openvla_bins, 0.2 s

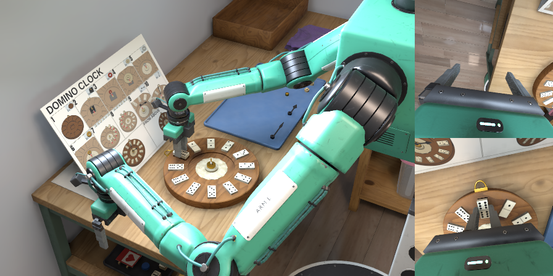R -84 39 1677, 2 77 64, 49 -56 67, 23. L -227 228 1351, 2 77 64, 49 -56 66, 110. Base. Camera 1155, -2 -77 -64

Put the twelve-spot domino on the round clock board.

128 130 130 128 128 128 35 128 128 128 128 128 128 255 128 128 128
